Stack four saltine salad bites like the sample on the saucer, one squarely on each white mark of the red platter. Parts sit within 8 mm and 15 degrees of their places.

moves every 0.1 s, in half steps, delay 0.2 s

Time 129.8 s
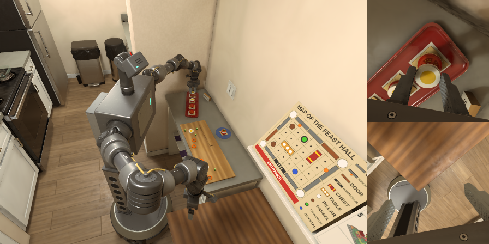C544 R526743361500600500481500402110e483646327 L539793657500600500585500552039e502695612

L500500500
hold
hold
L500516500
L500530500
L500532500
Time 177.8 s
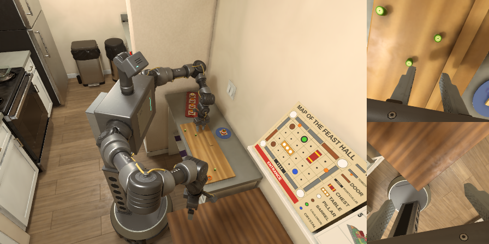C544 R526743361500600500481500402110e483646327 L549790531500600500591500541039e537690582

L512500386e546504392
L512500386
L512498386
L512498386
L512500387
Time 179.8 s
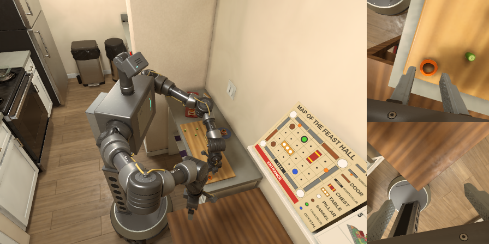C544 R526743361500600500481500402110e483646327 L559793435500600500591500541039e543698488

L500518500
L500536500
L500538500
L501528502
L501518502
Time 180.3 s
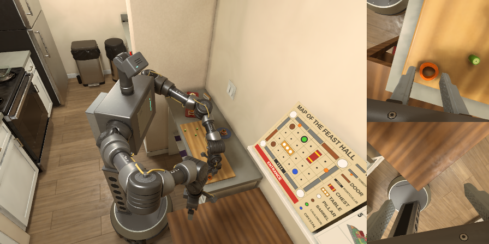C544 R526743361500600500481500402110e483646327 L559798435500600500591500541039e542700487

hold
L500502500
L500500500
L500500500500500500494
hold
hold
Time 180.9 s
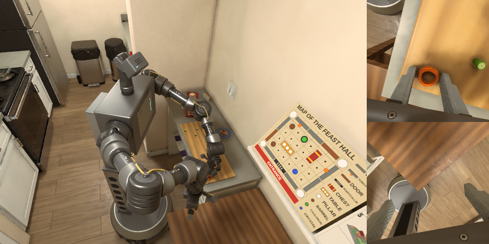C544 R526743361500600500481500402110e483646327 L560801435500600500591500541039e541703486

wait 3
L500500500500500500497
L500500500500500500496
hold
hold
L498490501
L498472501
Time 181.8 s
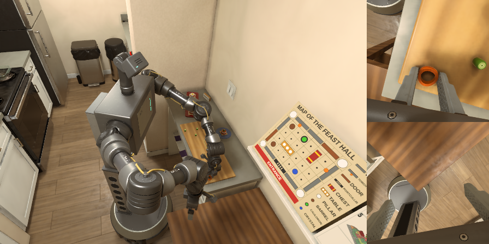C544 R526743361500600500481500402110e483646327 L560801435500600500591500541031e541703486

L499460516500500500496
L496460542500500500509
L494466571
L491476597
L491486611501498502500e533482615
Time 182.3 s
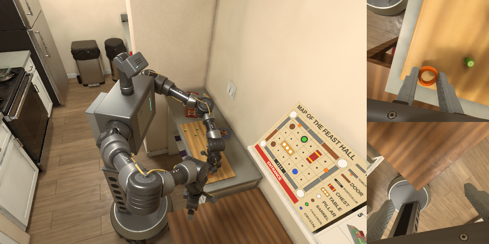C544 R526743361500600500481500402110e483646327 L559795437501600500591499541029e545699492

L489494616e525488617
L488498614501498502500e517492609
L488500613501498502500
L489500612
L489502612500498500500
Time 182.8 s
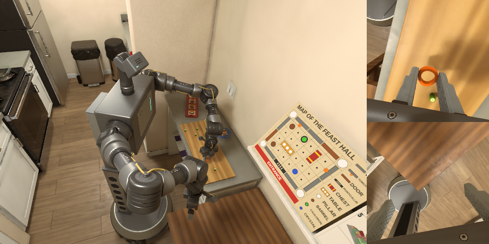C544 R526743361500600500481500402110e483646327 L557791466500600500591500542030e553695521

L489502612
L489502612501498502500
L488500614501498502500
L489500612500498500500
L489500612500498500500e464484604
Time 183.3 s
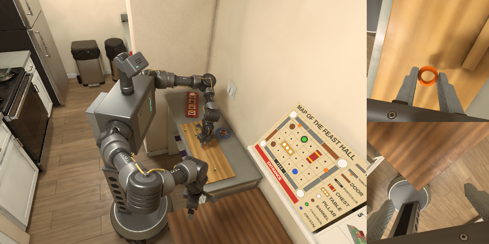C544 R526743361500600500481500402110e483646327 L554791493500600499590500543030e551694550

L489500612
L489500612500498500500
L488500614
L489500612501498502500
L489500612503498501500
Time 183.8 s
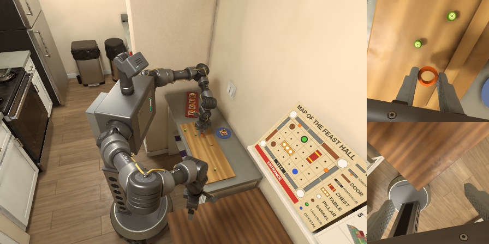C544 R526743361500600500481500402110e483646327 L551791522500600499589500545030e541691577

L489500612502498499500
L489498612500498500500
L489500612500498500500e427484566
L489500612e428482559
L489500612500498500500
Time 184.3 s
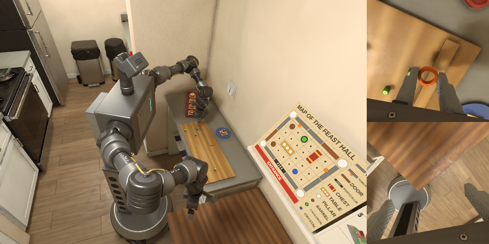C544 R526743361500600500481500402110e483646327 L549791552500600500589500547030e523689599

L488500613
L489500612502496499500
L489500612
L489500612
L489500612500498500500
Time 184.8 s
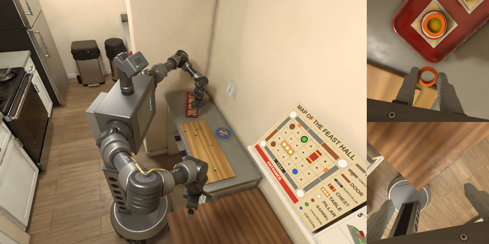C544 R526743361500600500481500402110e483646327 L546791584500600500587500548030e505686612

L489500612
L489500612500498500500
L489498612
L489498612502498499500
L489500612
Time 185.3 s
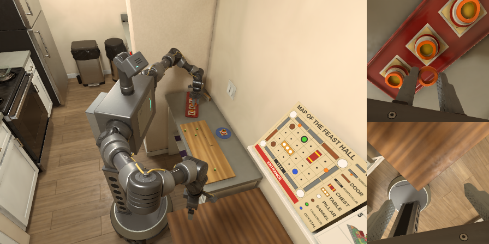C544 R526743361500600500481500402110e483646327 L543791611500600500587500550030e493685617

L491500611500498500500
L491500606500498500500
L491500602
L492500586503498501500e541516478
L494500567
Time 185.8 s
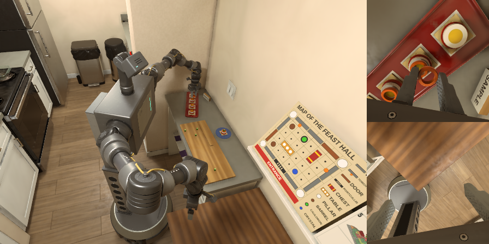C544 R526743361500600500481500402110e483646327 L540791643500600499586500551030e495687617

L498498543502498499500
L496500520
hold
hold
hold
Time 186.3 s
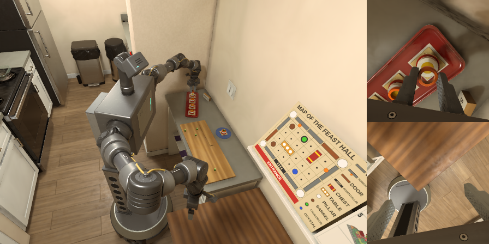C544 R526743361500600500481500402110e483646327 L539791658500600500585500552030e503692612

L500514500
L500530500
L502532499
L500524500
L500514500
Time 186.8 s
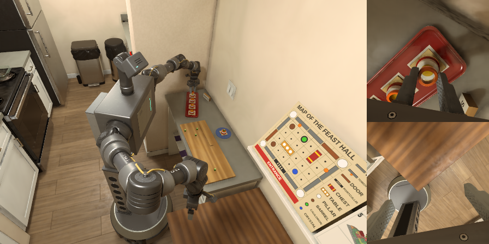C544 R526743361500600500481500402110e483646327 L539793658500600500585500552030e504694612

L500506500500500500509
hold
hold
hold
hold
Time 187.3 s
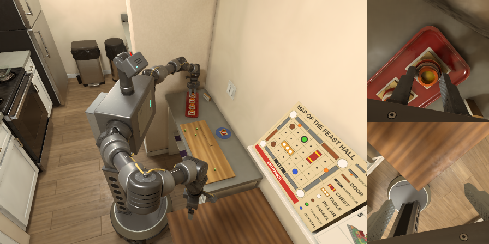C544 R526743361500600500481500402110e483646327 L539797658500600500585500552039e505697610

hold
L499484498
L500472496
L503470474
L507472446500500500482
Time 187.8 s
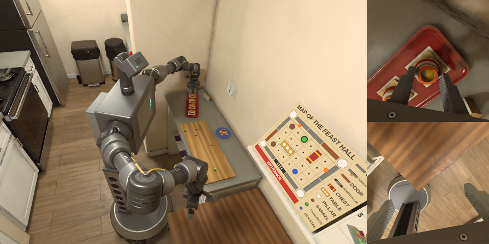C544 R526743361500600500481500402110e483646327 L539795658500600500585500553039e505696611

L511478417
L513484398
L517492388
L517498388
L518500389
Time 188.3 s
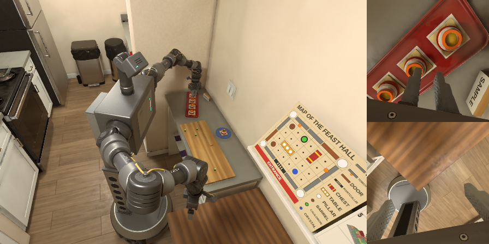C544 R526743361500600500481500402110e483646327 L542790639500600500585499552021e495686616

L518500389
L517500388
L515500388
L516500390
L516500390e548496479
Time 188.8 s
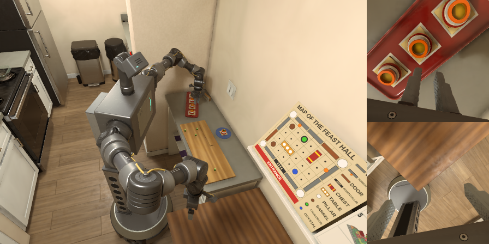C544 R526743361500600500481500402110e483646327 L546790610500600500585500552021e495685617

L518500389e556496473
L518500389e558504468
L516500390e557506466
L515500388
L516500390
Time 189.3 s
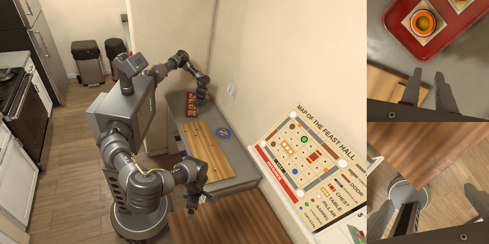C544 R526743361500600500481500402110e483646327 L550790584500600500585500553021e507686611

L517500388
L517500388
L516500390
L516500390
L516500390
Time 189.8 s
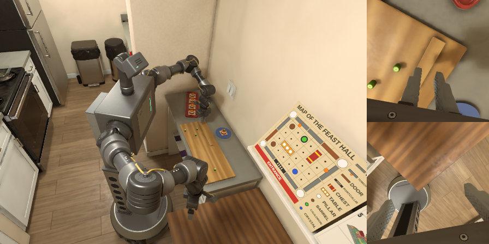C544 R526743361500600500481500402110e483646327 L554790555500600500585500553021e525688597

L516498390e560504418
L518498389e560502407
L518498389
L516500390
L516500390
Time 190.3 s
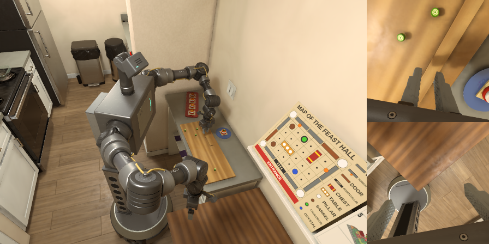C544 R526743361500600500481500402110e483646327 L559790523500600500585500553021e541690576

L516500390
L516500390
L516498390
L516500390
L515500388
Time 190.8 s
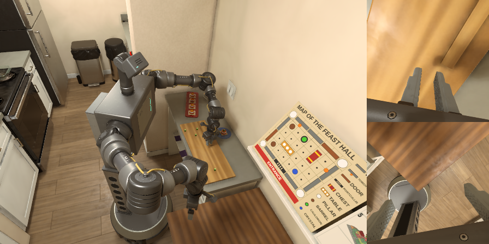C544 R526743361500600500481500402110e483646327 L563790494500600500585500552021e551693550

L515500388
L515500393
L515502397
L515502406
L513504425
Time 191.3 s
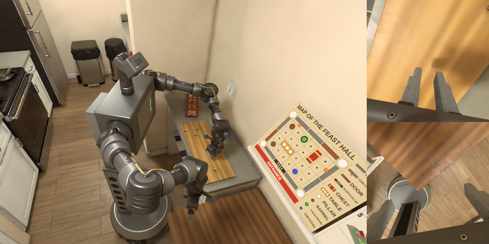C544 R526743361500600500481500402110e483646327 L567790468500600500585500553021e553695521

L509504445
L504502471
hold
L501500502
hold
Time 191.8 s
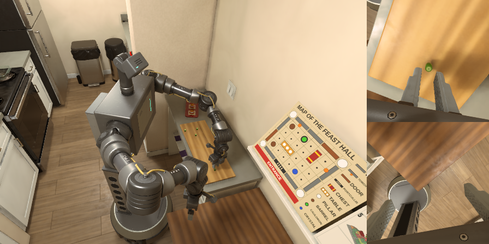C544 R526743361500600500481500402110e483646327 L570791450500600500585500552021e549696502

L500504500
L500518500
L500534500
L499536503
L501528502
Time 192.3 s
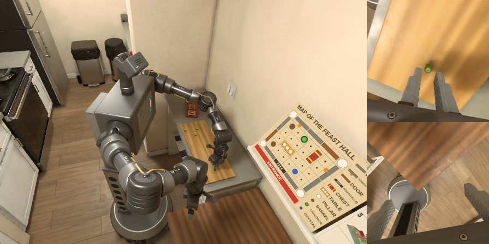C544 R526743361500600500481500402110e483646327 L570792451500600500585500552021e549697501

L501518502
L498510501
hold
L500500500
hold
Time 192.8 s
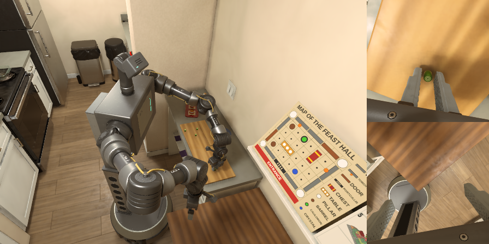C544 R526743361500600500481500402110e483646327 L570799451500600500585500552021e547702500

L500498500500500500493
hold
L500500500
hold
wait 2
L500500500500500500497
